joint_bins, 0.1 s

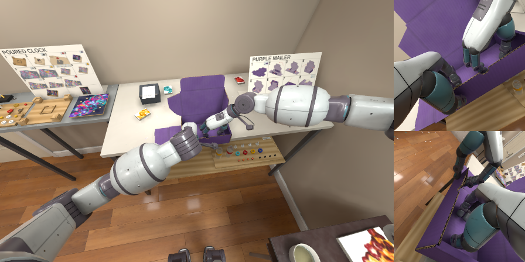R joints 85 52 -99 104 98 -36 -57, 603 -125 874, 20 3 -98, -6 100 2, 45, tips 21 26 153, 29 92 154, 6 91 155. L joints 41 28 -60 125 -1 -94 65, 536 -7 901, 13 0 -99, -99 -2 -13, 7, tips 23 -45 152, 30 -75 151, 6 -69 153. Torso joints 541. Base. Head -4 53. Camera 135 -5 1512, 61 -4 -79, -7 -100 0

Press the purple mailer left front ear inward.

128 128 128 128 128 128 128 96 128 128 128 128 128 128 128 128 128 129 130 127 129 130 130 129 0 128 128 128 128 128 128 128 127 127 128 128 128 128 128 128
